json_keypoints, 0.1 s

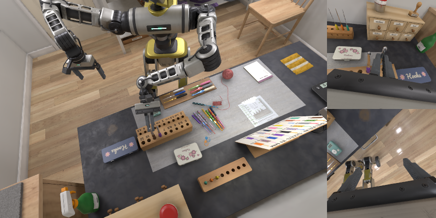R 323 -336 254, 0 0 -100, 0 -100 0, 110. L 566 -25 174, 86 13 -49, 15 -99 0, 8. Base. Camera 822 113 835, -47 -12 -87, -6 99 -10
{"right": {"points": [322.8, -335.7, 373.6, 322.9, -270.7, 253.6, 322.9, -400.7, 253.6]}, "left": {"points": [462.8, -41.5, 232.5, 568.5, -39.2, 174.2, 564.3, -11.7, 174.1]}, "base": [0.0, 0.0, 0.000]}

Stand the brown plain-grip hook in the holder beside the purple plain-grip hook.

{"left": {"points": [462.7, -41.3, 216.5, 567.9, -35.4, 158.2, 564.9, -15.6, 158.1]}, "base": [-0.1, 0.1, 0.000]}
